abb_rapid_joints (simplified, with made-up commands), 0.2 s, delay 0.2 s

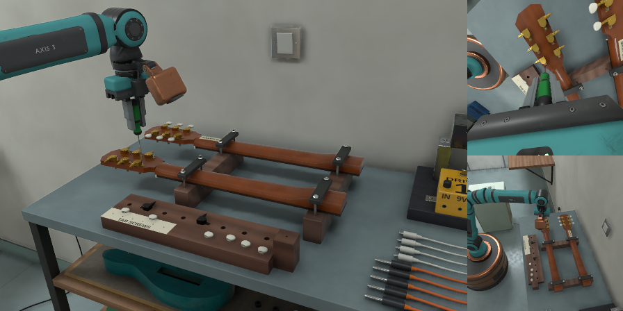R joints 19 11 77 0 93 91, 723 -234 199, -1 0 -100, 94 -35 -1, 20. Base. Camera -72 -845 555, 83 37 -42, 39 -92 -4
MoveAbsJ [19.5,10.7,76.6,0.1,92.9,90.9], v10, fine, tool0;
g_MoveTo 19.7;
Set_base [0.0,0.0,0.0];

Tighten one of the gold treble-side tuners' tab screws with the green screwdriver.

MoveAbsJ [19.4,10.5,76.9,-0.1,92.3,35.2], v10, fine, tool0;
g_MoveTo 0.4;
Set_base [-0.2,0.0,0.0];
